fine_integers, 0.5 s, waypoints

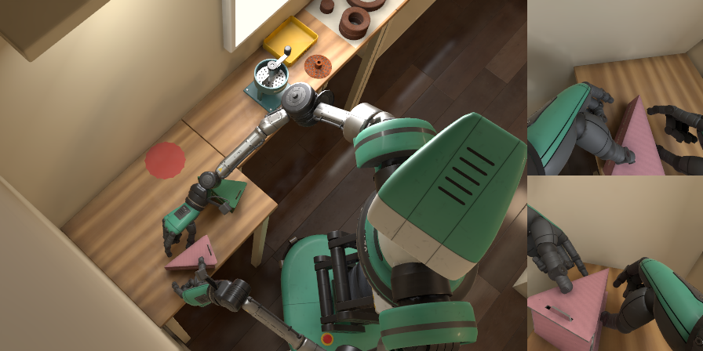R 568 -95 45, 12 57 -81, 83 40 40, 29, tips 15 16 124, 15 77 125, 6 44 74, -10 40 66, -22 39 60. L 544 -22 55, 21 -74 -63, -75 -54 38, 61, tips 15 5 124, 15 -99 125, 6 -43 74, -10 -40 66, -22 -39 59. Base. Camera 426 299 1635, -7 -35 -93, -100 8 4
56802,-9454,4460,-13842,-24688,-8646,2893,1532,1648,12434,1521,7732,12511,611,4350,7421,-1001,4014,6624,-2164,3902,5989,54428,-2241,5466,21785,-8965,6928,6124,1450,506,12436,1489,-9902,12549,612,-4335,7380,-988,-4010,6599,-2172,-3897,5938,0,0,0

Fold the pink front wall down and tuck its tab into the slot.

56980,-9622,4317,-13699,-24714,-8697,3102,1926,1419,12441,1540,7786,12483,631,4376,7482,-1024,4045,6595,-2110,3982,5945,54514,-2456,5018,21910,-9010,6986,4654,1147,-289,12535,1501,-9838,12513,613,-4335,7389,-993,-4005,6601,-2152,-3894,5934,-4,-3,0
